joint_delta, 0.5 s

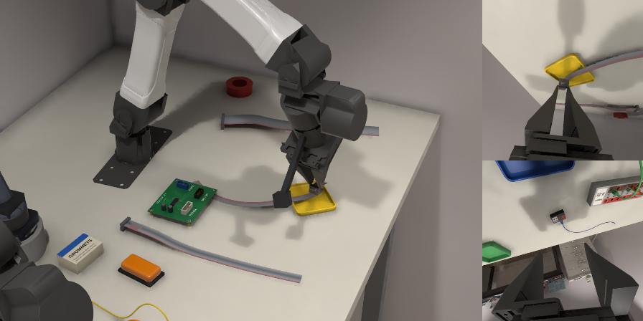R joints -11 -22 129 43 75 -6, 321 -310 111, 54 16 -83, -4 99 16, 75. L joints 13 16 104 58 121 88, 406 275 47, 14 50 -85, -97 25 -2, 16. Camera 655 -769 834, -28 77 -57, 94 34 0

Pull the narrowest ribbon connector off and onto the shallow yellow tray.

L499505502498499501496
